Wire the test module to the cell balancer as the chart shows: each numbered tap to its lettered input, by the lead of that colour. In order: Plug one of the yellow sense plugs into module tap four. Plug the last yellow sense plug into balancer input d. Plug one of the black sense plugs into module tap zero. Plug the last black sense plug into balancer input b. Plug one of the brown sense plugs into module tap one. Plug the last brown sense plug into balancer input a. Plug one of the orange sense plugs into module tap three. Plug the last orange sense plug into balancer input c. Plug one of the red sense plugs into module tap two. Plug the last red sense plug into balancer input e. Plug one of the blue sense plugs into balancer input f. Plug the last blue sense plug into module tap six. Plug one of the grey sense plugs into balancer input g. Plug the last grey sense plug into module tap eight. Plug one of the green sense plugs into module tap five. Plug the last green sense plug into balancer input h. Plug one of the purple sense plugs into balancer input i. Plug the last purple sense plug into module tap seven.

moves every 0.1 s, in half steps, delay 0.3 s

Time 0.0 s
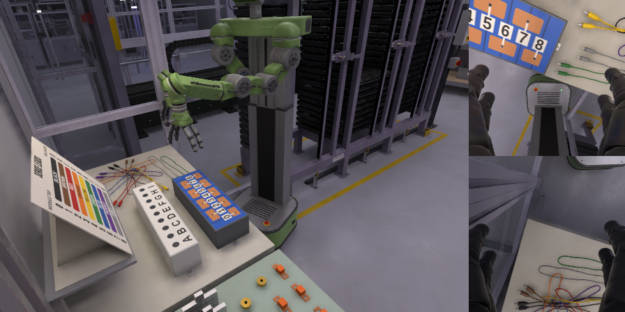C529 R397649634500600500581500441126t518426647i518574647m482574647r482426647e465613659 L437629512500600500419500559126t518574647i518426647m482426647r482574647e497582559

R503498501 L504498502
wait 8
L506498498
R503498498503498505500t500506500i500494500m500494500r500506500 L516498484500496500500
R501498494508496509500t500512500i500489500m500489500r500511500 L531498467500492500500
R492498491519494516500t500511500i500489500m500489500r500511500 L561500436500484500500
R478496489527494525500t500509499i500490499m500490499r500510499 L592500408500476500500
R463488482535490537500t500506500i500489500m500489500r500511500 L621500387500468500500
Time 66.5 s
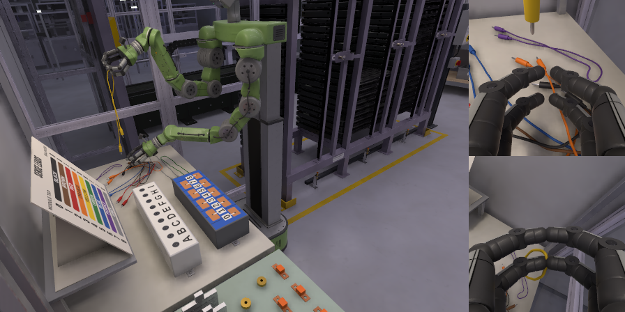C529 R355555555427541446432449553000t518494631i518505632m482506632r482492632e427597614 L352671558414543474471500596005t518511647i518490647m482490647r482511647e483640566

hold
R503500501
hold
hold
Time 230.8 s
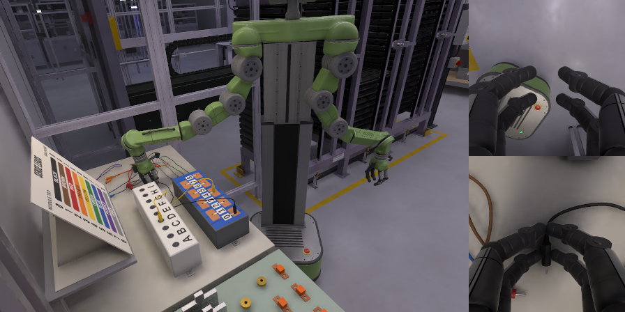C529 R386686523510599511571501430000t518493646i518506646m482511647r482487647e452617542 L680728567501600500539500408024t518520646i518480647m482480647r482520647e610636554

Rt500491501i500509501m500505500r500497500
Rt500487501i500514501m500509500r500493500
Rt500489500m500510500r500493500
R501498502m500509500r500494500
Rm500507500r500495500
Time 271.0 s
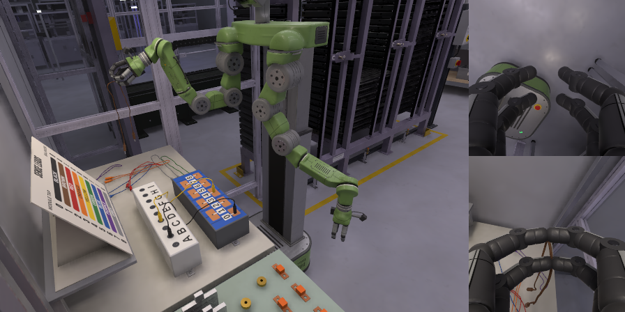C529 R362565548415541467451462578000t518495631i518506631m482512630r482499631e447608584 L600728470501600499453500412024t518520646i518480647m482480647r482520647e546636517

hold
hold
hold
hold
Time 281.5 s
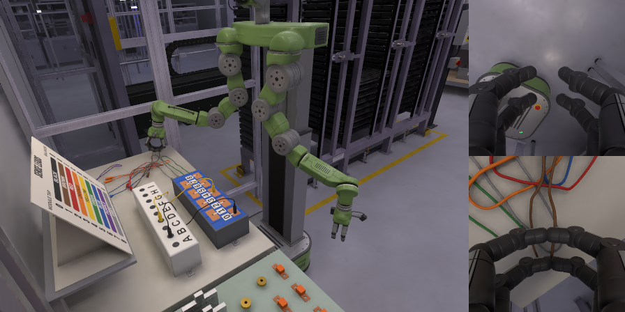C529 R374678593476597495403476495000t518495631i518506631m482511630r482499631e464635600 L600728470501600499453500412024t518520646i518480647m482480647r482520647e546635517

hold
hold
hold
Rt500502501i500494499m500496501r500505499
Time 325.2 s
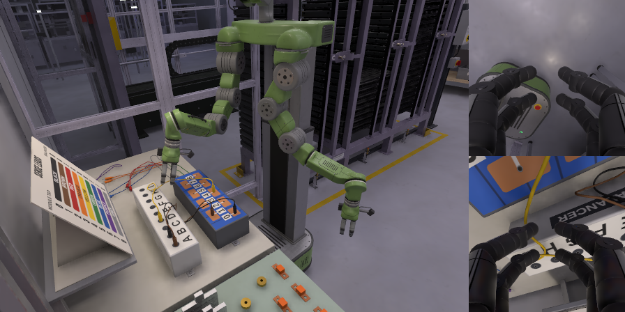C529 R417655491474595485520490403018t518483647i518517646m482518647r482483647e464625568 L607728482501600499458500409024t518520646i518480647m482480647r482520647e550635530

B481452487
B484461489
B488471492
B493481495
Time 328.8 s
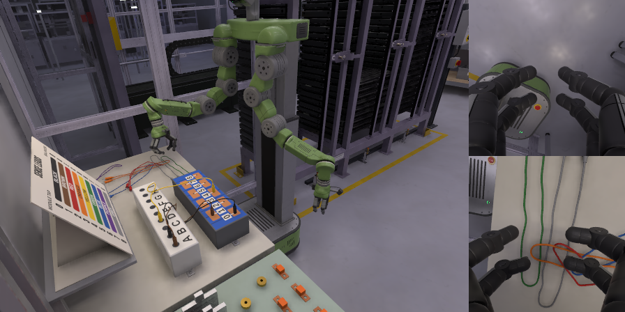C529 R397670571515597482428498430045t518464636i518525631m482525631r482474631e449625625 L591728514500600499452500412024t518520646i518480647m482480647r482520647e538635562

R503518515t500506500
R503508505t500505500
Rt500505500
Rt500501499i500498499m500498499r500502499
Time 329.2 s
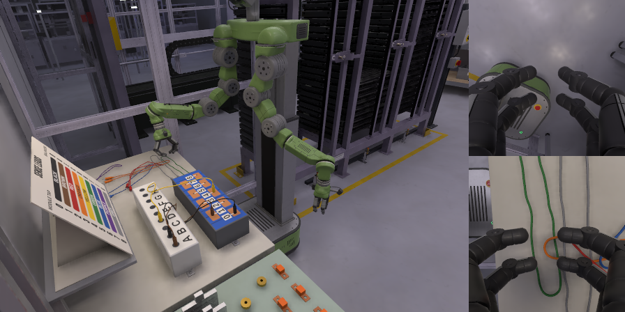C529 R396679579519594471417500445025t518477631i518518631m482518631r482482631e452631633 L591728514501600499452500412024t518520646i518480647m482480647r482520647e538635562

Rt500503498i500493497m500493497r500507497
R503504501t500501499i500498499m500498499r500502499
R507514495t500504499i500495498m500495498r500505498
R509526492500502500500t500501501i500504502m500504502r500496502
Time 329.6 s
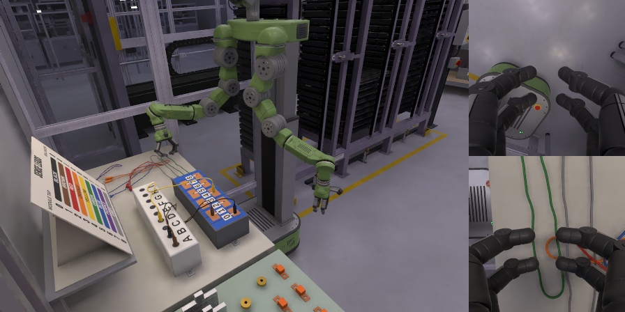C529 R396680579519594471417500445020t518481630i518517630m482517630r482483630e452631633 L591728514501600499452500412024t518520646i518480647m482480647r482520647e538635562

R508532490
R507532493
R503522498
R501512502
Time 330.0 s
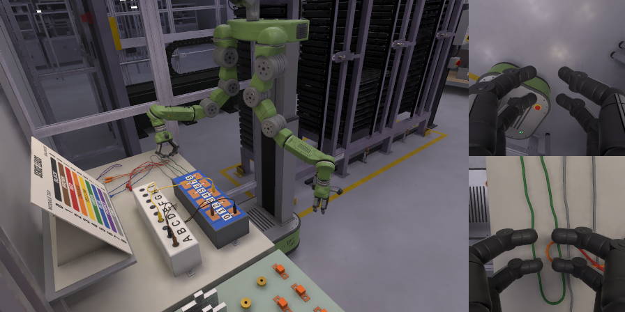C529 R397682578519594471416500445013t518484629i518513629m482513629r482487629e453632632 L591728514501600499452500412024t518520646i518480647m482480647r482520647e538635562

hold
hold
hold
Rt500506500i500495500m500495500r500505500
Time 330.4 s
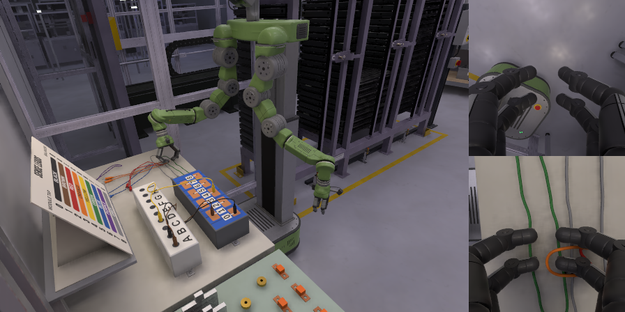C529 R398688577519594471416500445017t518483630i518517631m482517631r482483631e453634632 L591728514501600499452500412024t518520646i518480647m482480647r482520647e538635562

hold
Ri500495500m500495500r500505500
Rt500503500i500495500m500495500r500505500
Ri500495500m500495500r500505500
Rt500503500i500495500m500495500r500505500
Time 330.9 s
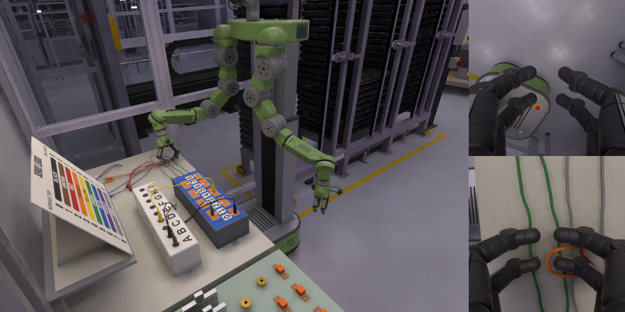C529 R398688577519594471416500445010t518488630i518514631m482514631r482486631e453634632 L591728514501600499452500412024t518520646i518480647m482480647r482520647e538635562

Rt500503500i500495500m500495500r500505500
Rt500504500i500496500m500496500r500504500
Rt500504501i500495500m500495500r500505500
Rt500504500i500494499m500494499r500506499
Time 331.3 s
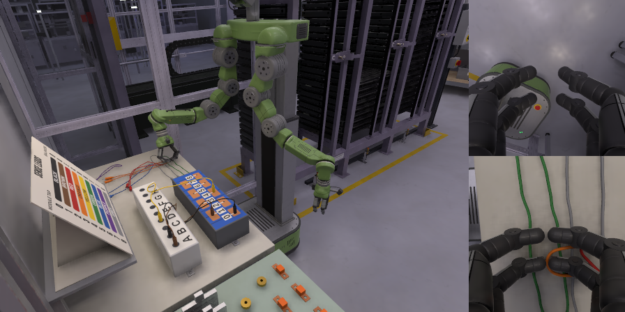C529 R398688577519594471416500445001t518491630i518508631m482508631r482492631e453634632 L591728514501600499452500412024t518520646i518480647m482480647r482520647e538635562

Rt500505500m500493499r500507499
Rt500506499i500494498m500498498r500503498
Rt500503498i500494497m500494496r500506496
Rt500505495i500490494m500490493r500510493
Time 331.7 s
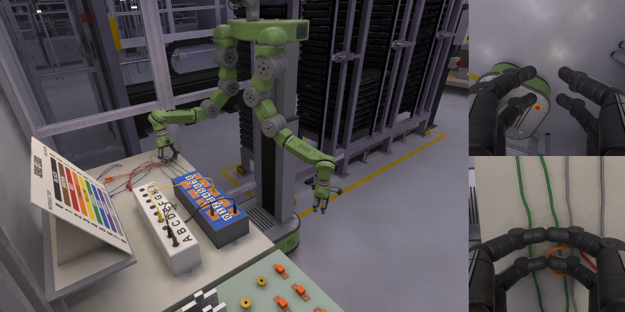C529 R398688577519594471416500445000t518494632i518506633m482507633r482493633e453634632 L591728514501600499452500412024t518520646i518480647m482480647r482520647e538635562

Rt500507494i500488492m500488492r500512492
Rt500507495m500487493
hold
hold
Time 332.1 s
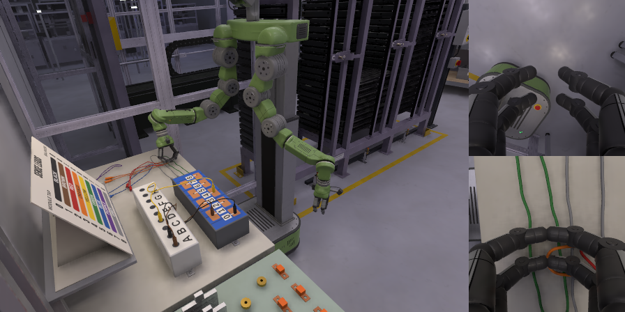C529 R398688577519594471416500445000t518494632i518506633m482507633r482494633e453634632 L591728514501600499452500412024t518520646i518480647m482480647r482520647e538635562

hold
Rm500488492
hold
hold
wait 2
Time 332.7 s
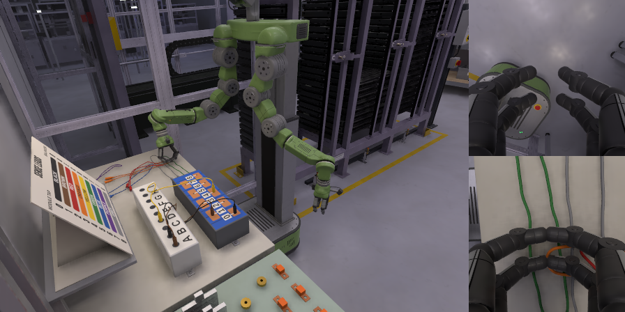C529 R398688577519594471416500445000t518495632i518505632m482506633r482494633e453634632 L591728514501600499452500412024t518520646i518480647m482480647r482520647e538635562

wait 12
R501492502i500488493m500487492r500513492
R501486502t500507495
R501476502i500488492
R502468503
R501476502
hold
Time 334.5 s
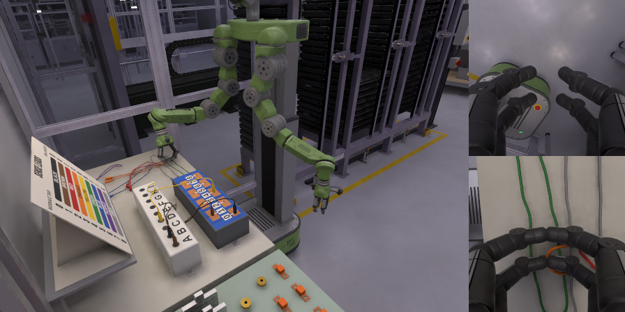C529 R398686577519594471416500446000t518495632i518505632m482506633r482494633e453633632 L591728514501600499452500412024t518520646i518480647m482480647r482520647e538635562

R501498502
hold
hold
hold
hold
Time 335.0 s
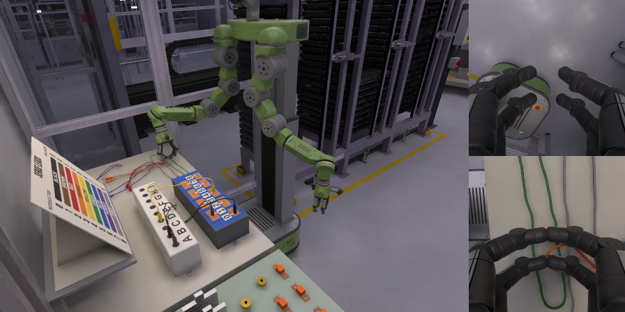C529 R398682577519594471416500445000t518495631i518505632m482506633r482494633e453632632 L591728514501600499452500412024t518520646i518480647m482480647r482520647e538635562

hold
R501492502
R501484502
R501468502
R498454501
R497438499499500503500
R497424499498502504500
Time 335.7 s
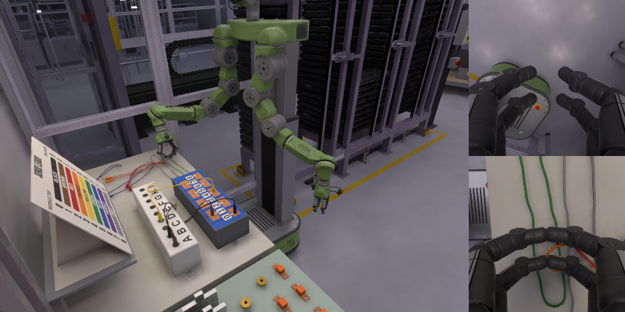C529 R398681577519594471416500445000t518495631i518505632m482506633r482494633e453632632 L591728514501600499452500412024t518520646i518480647m482480647r482520647e538635562

R498410497497502507500
R496404498497502509500e496468498
R495402496495502513500e497472495
R494402495494502516500
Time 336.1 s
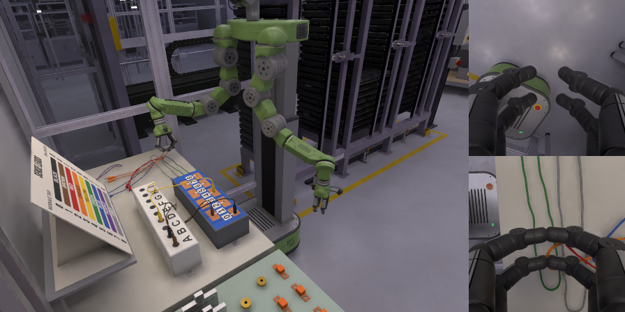C529 R397669577517594470416498446000t518495631i518505632m482506633r482494633e452627632 L591728514501600499452500412024t518520646i518480647m482480647r482520647e538635562

R494402495492502520500
R491402494490504521500
R491404494490506524500
R490402492488506528500
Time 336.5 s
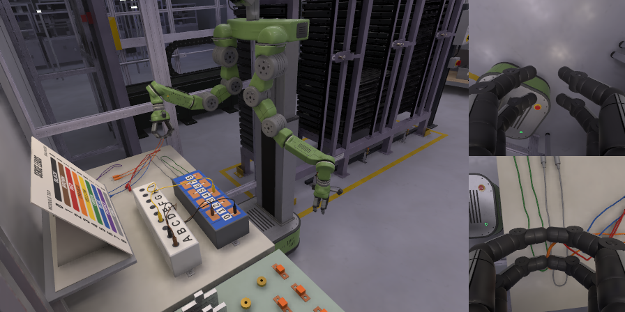C529 R395646575505594466416486448000t518495631i518505632m482506633r482494633e453620631 L591728514500600499452500412024t518520646i518480647m482480647r482520647e538634562

R489404491487504531500
R486404490487506533500
R485404489486506536500
R485406489485506537500
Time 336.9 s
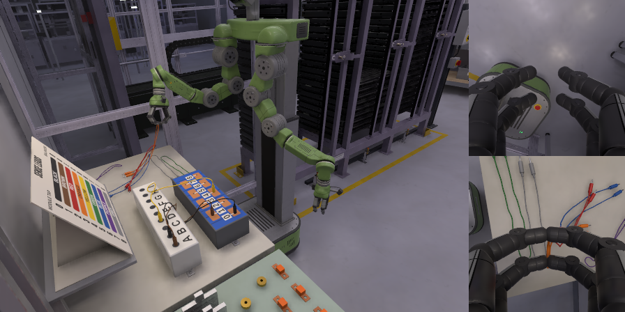C529 R393629574489591460418469452000t518495631i518505632m482506633r482494633e453616631 L591728514501600499452500412024t518520646i518480647m482480647r482520647e538634562

R484406487484506540500
R481406486482508541500
R480406485482508541500m500487491
R477408484484508540500
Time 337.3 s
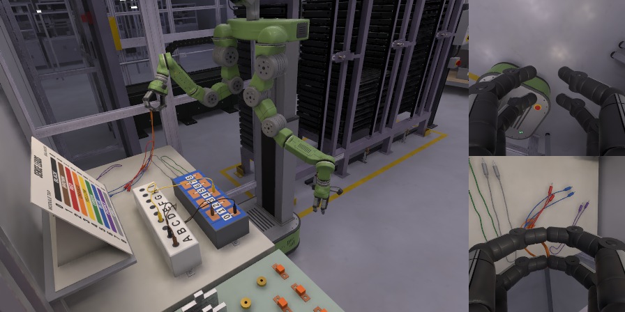C529 R389608571465581452427445460000t518495631i518505632m482506633r482494633e453615629 L591728514501600499452500412024t518520646i518480647m482480647r482520647e538634562

R477414484485506537500
R478420486487506533500e482504471 Le500498500
R482434488489506527500e483502473
R486448490490504521500
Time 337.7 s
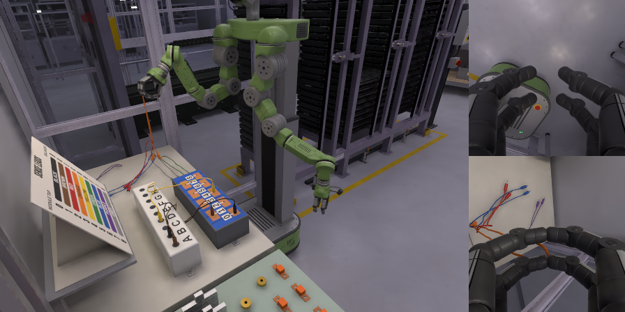C529 R383586567439559446447420472000t518495631i518505632m482506633r482494633e450617623 L591728514501600499452500412024t518520646i518480647m482480647r482520647e538634562

R490464492493502515500
R495476496
R498488501498500504500
hold
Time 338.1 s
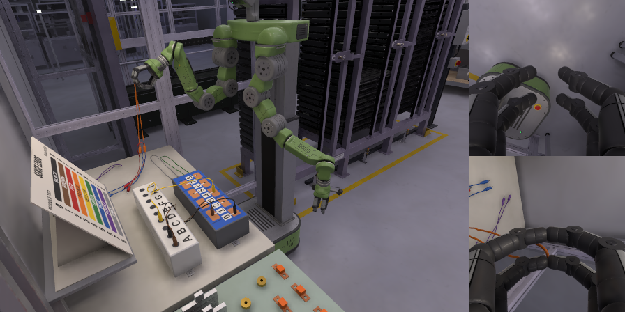C529 R379573564429543445461410480000t518495631i518505632m482506633r482494633e447616619 L591728514501600499452500412024t518520646i518480647m482480647r482520647e538634562

hold
hold
hold
hold
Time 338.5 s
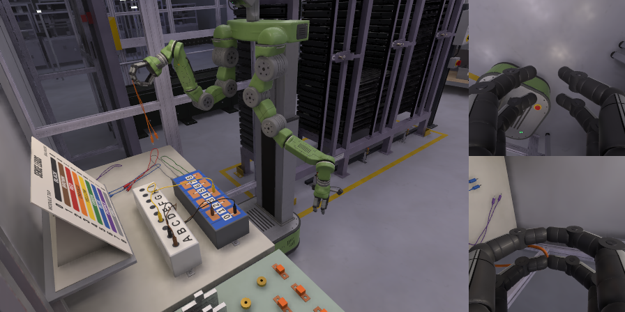C529 R378571563428541444463409481000t518495631i518505632m482506633r482494633e447616618 L591728514501600499452500412024t518520646i518480647m482480647r482520647e538634562

hold
hold
hold
hold
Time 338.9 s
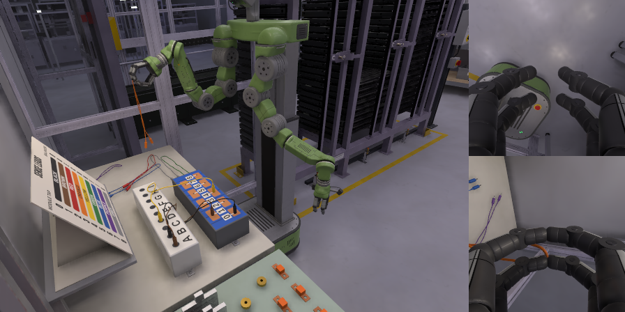C529 R378571563428540444463409481000t518495631i518505632m482506633r482494633e447616618 L591728514501600499452500412024t518520646i518480647m482480647r482520647e538634562

hold
hold
hold
hold
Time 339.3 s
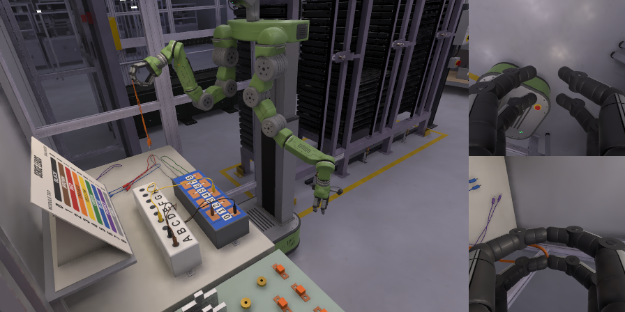C529 R378571563428540444463409481000t518495631i518505632m482506633r482494633e447616618 L591728514501600499452500412024t518520646i518480647m482480647r482520647e538634562

hold
hold
hold
hold
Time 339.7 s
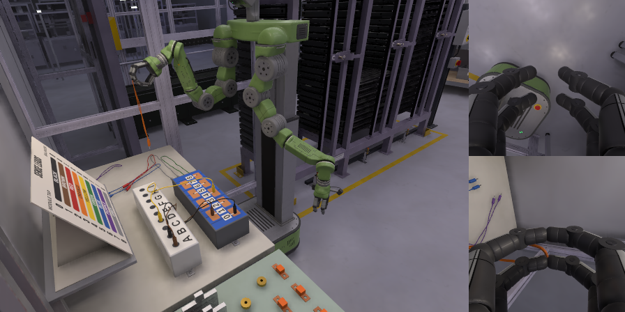C529 R378571563428541444463409481000t518495631i518505632m482506633r482494633e447616618 L591728514501600499452500412024t518520646i518480647m482480647r482520647e538634562

hold
hold
hold
hold
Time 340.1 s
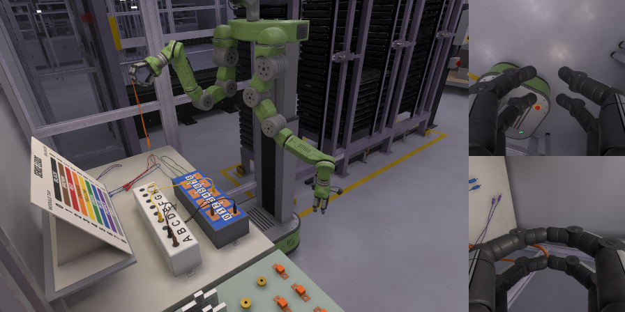C529 R378571563428541444463409481000t518495631i518505632m482506633r482494633e447616618 L591728514501600499452500412024t518520646i518480647m482480647r482520647e538634562

hold
hold
hold
hold
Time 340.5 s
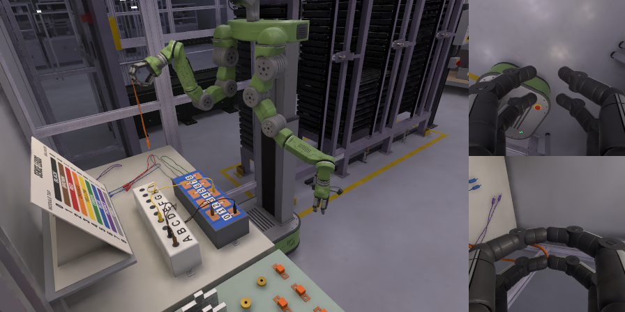C529 R378571563428541444463409481000t518495631i518505632m482506633r482494633e447616618 L591728514501600499452500412024t518520646i518480647m482480647r482520647e538634562

hold
hold
hold
hold
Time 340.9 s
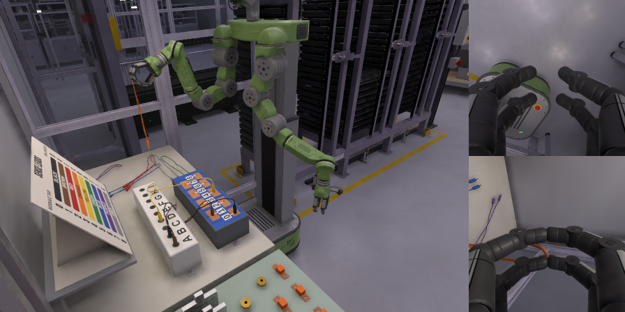C529 R378571563428541444463409481000t518495631i518505632m482506633r482494633e447616618 L591728514501600499452500412024t518520646i518480647m482480647r482520647e538634562

hold
hold
hold
hold
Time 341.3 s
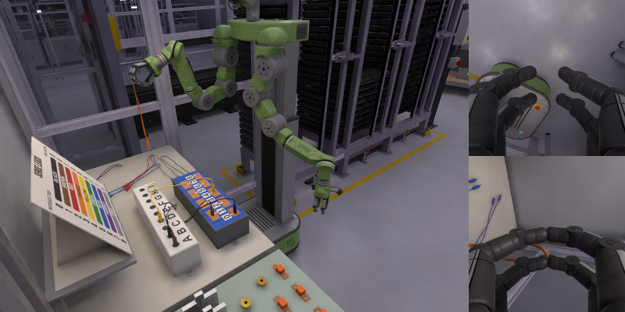C529 R378571563428541444463409481000t518495631i518505632m482506633r482494633e447616618 L591728514501600499452500412024t518520646i518480647m482480647r482520647e538634562

hold
hold
hold
hold
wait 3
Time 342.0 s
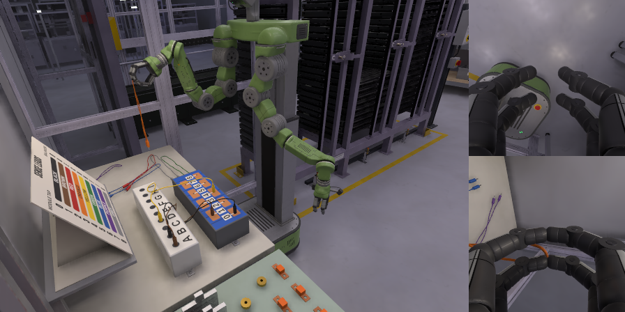C529 R378571563428541444463409481000t518495631i518505632m482506633r482494633e447616618 L591728514501600499452500412024t518520646i518480647m482480647r482520647e538634562

hold
hold
hold
hold
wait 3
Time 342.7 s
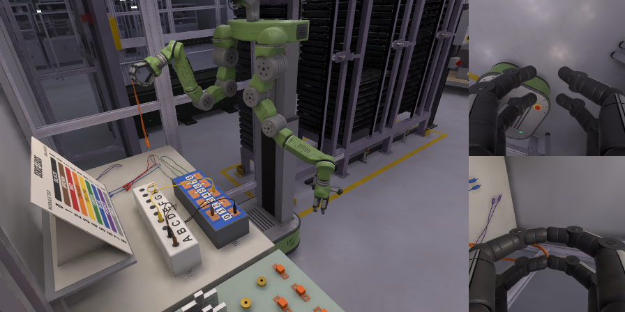C529 R378571563428541444463409481000t518495631i518505632m482506633r482494633e447616618 L591728514501600499452500412024t518520646i518480647m482480647r482520647e538634562

hold
hold
hold
hold
hold
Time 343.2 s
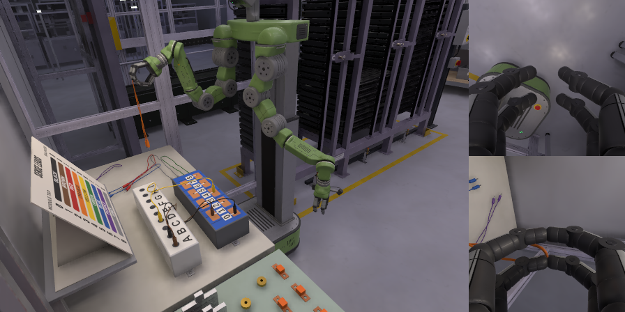C529 R378571563428541444463409481000t518495631i518505632m482506633r482494633e447616618 L591728514501600499452500412024t518520646i518480647m482480647r482520647e538634562

hold
hold
hold
hold
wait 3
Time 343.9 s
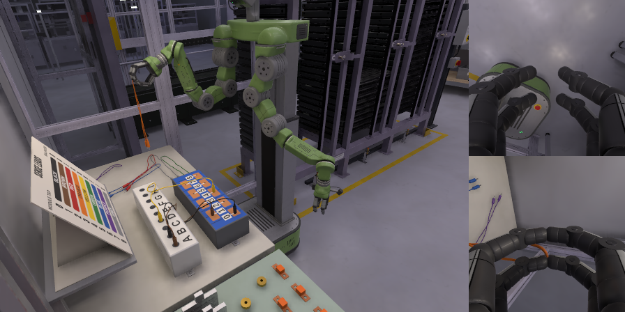C529 R378571563428541444463409481000t518495631i518505632m482506633r482494633e447616618 L591728514501600499452500412024t518520646i518480647m482480647r482520647e538634562

hold
hold
hold
hold
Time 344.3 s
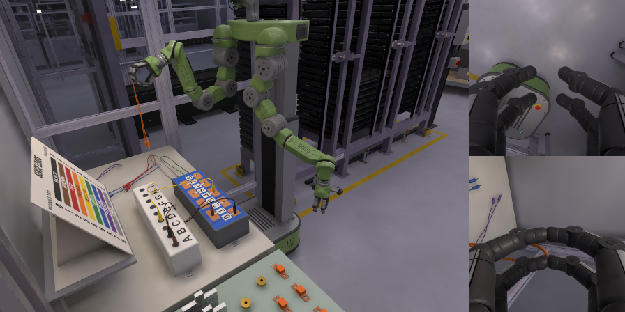C529 R378571563428541444463409481000t518495631i518505632m482506633r482494633e447616618 L591728514501600499452500412024t518520646i518480647m482480647r482520647e538634562

hold
hold
hold
hold
hold
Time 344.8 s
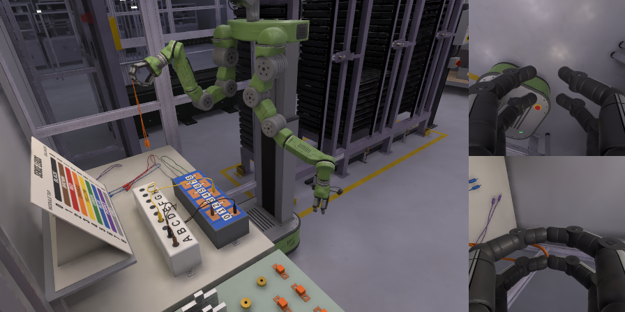C529 R378571563428541444463409481000t518495631i518505632m482506633r482494633e447616618 L591728514501600499452500412024t518520646i518480647m482480647r482520647e538634562

hold
hold
hold
hold
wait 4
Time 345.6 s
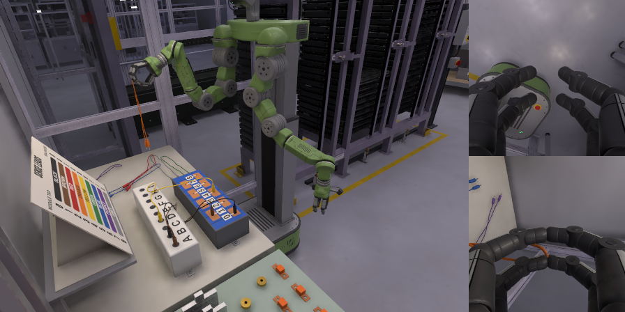C529 R378571563428541444463409481000t518495631i518505632m482506633r482494633e447616618 L591728514501600499452500412024t518520646i518480647m482480647r482520647e538634562

hold
hold
hold
hold
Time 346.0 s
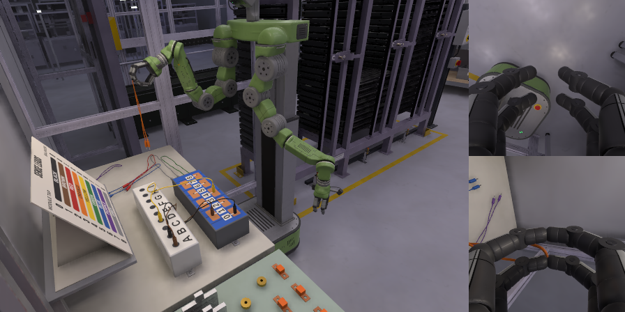C529 R378571563428541444463409481000t518495631i518505632m482506633r482494633e447616618 L591728514501600499452500412024t518520646i518480647m482480647r482520647e538634562

R502502496499500498500
R505506487498500497500
R508512473495500493500
R510516459493500490500
R514524442488500486500
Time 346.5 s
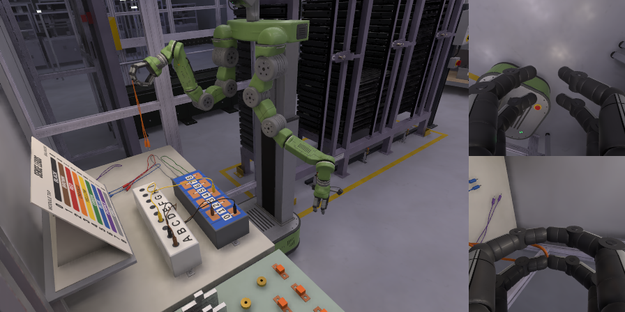C529 R378572562428541444463409482000t518495631i518505632m482506633r482494633e447616618 L591728514501600499452500412024t518520646i518480647m482480647r482520647e538634562

R516530428486500483500
R518536417484498480500
R520538409482498478500
R520540406482498478500
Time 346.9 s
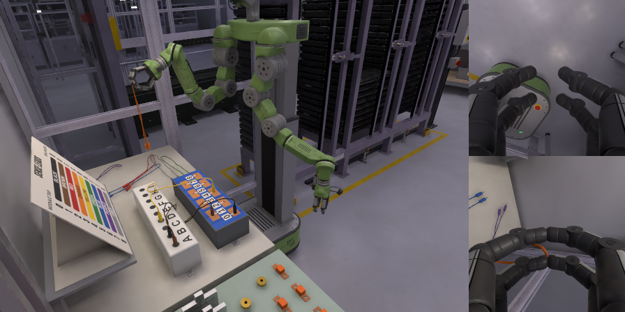C529 R380576552431543442455412487000t518495631i518505632m482506633r482494633e449617614 L591728514501600499452500412024t518520646i518480647m482480647r482520647e538634562

R520540406482498478500
R520540406482498478500
R520540409482498478500
R519538414482498478500
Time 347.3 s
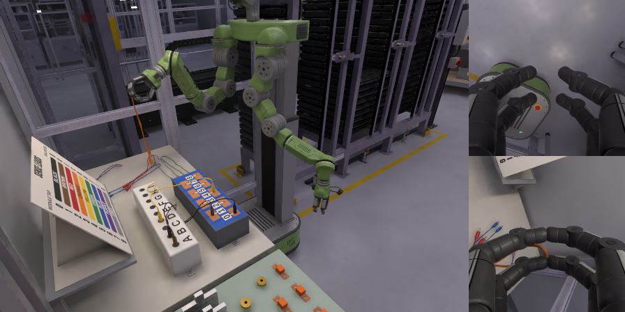C529 R384584535438546437443418496000t518495631i518505632m482506633r482494633e451617610 L591728514501600499452500412024t518520646i518480647m482480647r482520647e538634562

R517534423484498480500
R514532439486498483500
R509530460489498488500
R502534489493498493500
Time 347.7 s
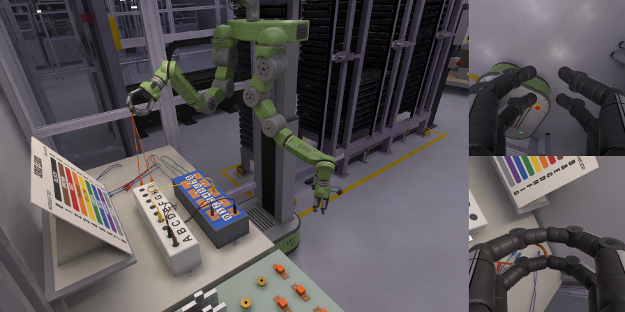C529 R388593513447548430429429505000t518495631i518505632m482506633r482494633e452616603 L591728514501600499452500412024t518520646i518480647m482480647r482520647e538634562

R495538518495498496500
R487548555499500496500
R480556584502500496500
R475562607507500495500
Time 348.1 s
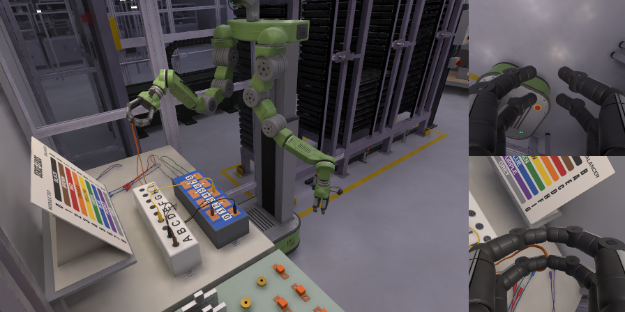C529 R389601505452548427424436508000t518495631i518505632m482506633r482494633e452619604 L591728514500600499452500412024t518520646i518480647m482480647r482520647e538634562

R469566624509500496500
R467564635514502495500
R468564636517502493500
R467564635520502491500
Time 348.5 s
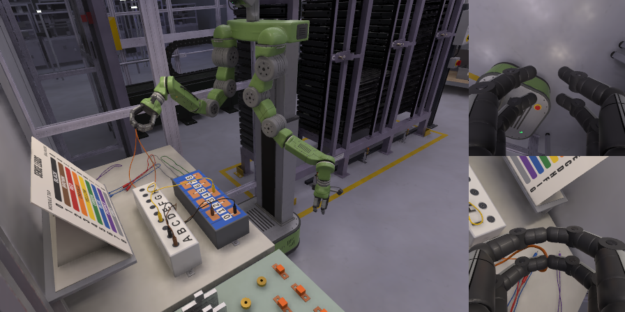C529 R385613523453551428422438507000t518495631i518505632m482506633r482494633e455628618 L591728514500600499452500412024t518520646i518480647m482480647r482520647e538634562

R466570633521502488500
R468576629524502489500
R470586623527502486500
R471592610531502486500
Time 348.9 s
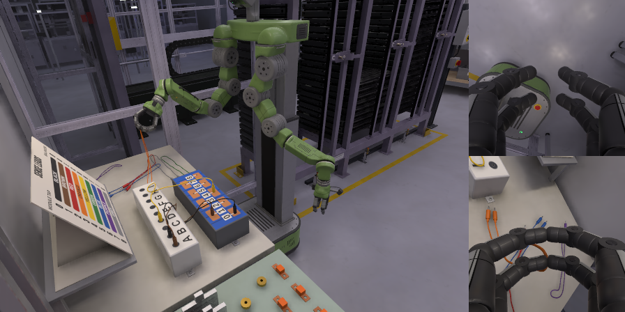C529 R379625547455560434420441502000t518495631i518505632m482506633r482494633e457631629 L591728514500600499452500412024t518520646i518480647m482480647r482520647e538634562

R473596599533502484500
R479600585535504483500
R482604573536504482500
R488600552537504484500
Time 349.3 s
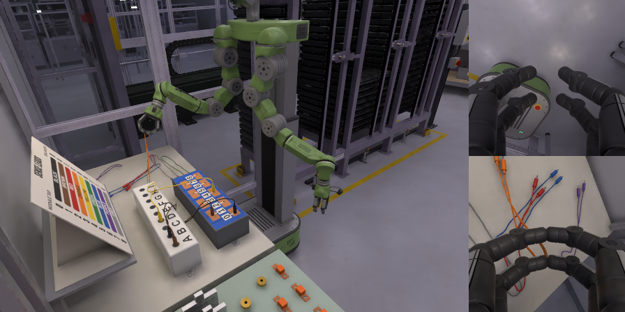C529 R373643573460574446414449493000t518495631i518505632m482506633r482494633e458633636 L591728514500600499452500412024t518520646i518480647m482480647r482520647e538634562

R491594536537504484500
R496578522535502483500
R497562514530502487500
R499542506522502490500
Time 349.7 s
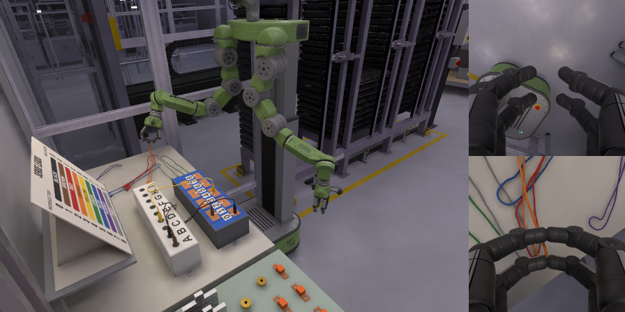C529 R369664588469589467409463483000t518495631i518505632m482506633r482494633e456633637 L591728514501600499452500412024t518520646i518480647m482480647r482520647e538634562

R501526502515502494500
R503510501508502497500
hold
R501498502500500500500
